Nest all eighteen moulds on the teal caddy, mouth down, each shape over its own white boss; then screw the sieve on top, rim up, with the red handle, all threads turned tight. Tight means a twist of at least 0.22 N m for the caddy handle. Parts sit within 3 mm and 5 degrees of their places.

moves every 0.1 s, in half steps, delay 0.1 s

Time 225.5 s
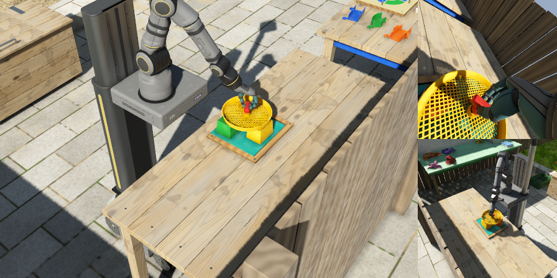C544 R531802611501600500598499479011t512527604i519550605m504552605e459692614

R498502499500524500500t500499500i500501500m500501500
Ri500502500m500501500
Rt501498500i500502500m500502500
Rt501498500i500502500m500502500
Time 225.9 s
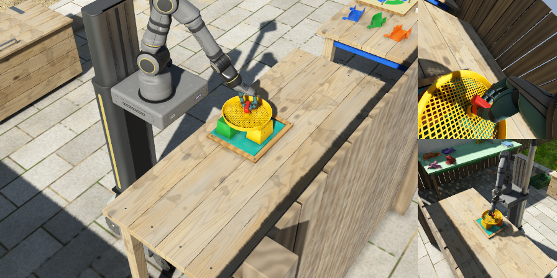C544 R531802611501600500594499466015t511526605i518552605m504554605e460692619

Rt501494500i500506500m500505500
Rt500493500i500507500m500508500
Rt500494500i500506500m500506500
Rm500502500
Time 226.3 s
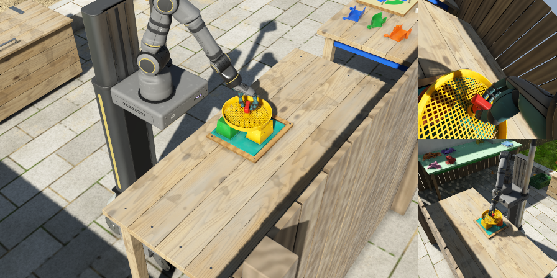C544 R531803611501600500594499466027t512520605i518558605m504560605e460692619

Rt501499500i499502500
hold
R502498501500496500500
R513498519500484500500
R525496535500468500500
R536496538500456500500
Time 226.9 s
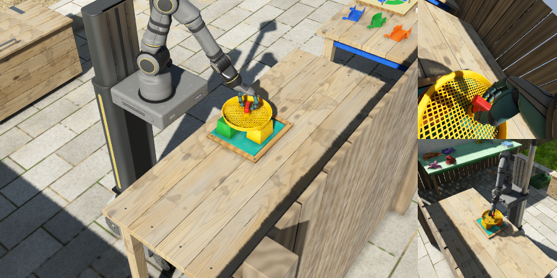C544 R531802612501600500595499468030t513518605i517561605m504561605e460692619

R544498528500450500500
R545498512500448500500
R545500497500448500500
R538498485500446500500
